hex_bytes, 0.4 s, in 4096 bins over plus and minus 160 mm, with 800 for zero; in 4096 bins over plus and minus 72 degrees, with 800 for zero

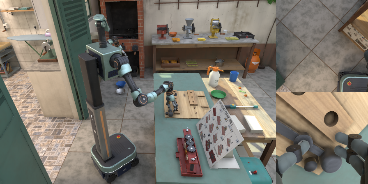R 273 1053 1359, 18 96 -21, 63 -28 -72, 38, tips 0 -28 145, 12 27 146, -12 27 147. L -212 847 2215, 35 90 26, 60 0 -80, 126, tips 0 75 145, 12 -74 147, -12 -74 147. Base. Camera 1100, -2 53 85, 100 4 0

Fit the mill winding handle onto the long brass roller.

7C57B4808800800800B0E800800800800800800800800800800800800800800800000800800800800800800800800800800800800
